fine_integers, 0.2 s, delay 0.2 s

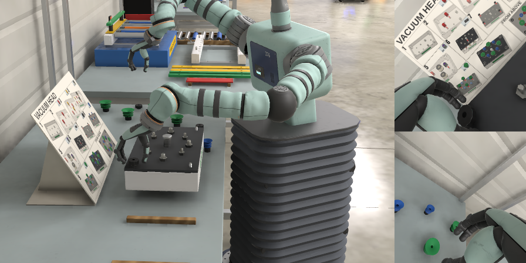R 470 -288 217, 0 0 -100, 64 -77 0, 37, tips 13 15 104, 20 64 105, 5 64 105. L 653 274 123, 0 0 -100, -91 41 0, 42, tips 13 -12 105, 20 -67 105, 5 -67 106. Base. Camera 1005 1622 750, -35 -86 -37, -93 37 0
46953,-28810,21738,-29535,-10700,10,3702,1259,1454,10402,2037,6424,10496,536,6408,10510,65250,27426,12269,-17041,26351,9,4197,1255,-1212,10457,2002,-6668,10547,513,-6669,10556,0,0,0

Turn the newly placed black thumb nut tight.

46988,-28782,21729,-29541,-10701,20,3758,1269,1371,10403,2041,6422,10492,531,6440,10506,63487,26678,12290,-17049,26357,0,4162,1262,-1219,10458,1979,-6627,10544,499,-6586,10501,12,1,-3
